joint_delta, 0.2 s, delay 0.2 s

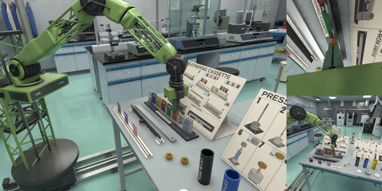R joints 3 57 76 0 47 45, 1032 -43 71, 0 0 -100, 74 67 0, 2. Torso joints 628. Base. Camera 1138 -853 519, -29 87 -40, 95 30 -4

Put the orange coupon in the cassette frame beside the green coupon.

R500502500499499500512 B500500500
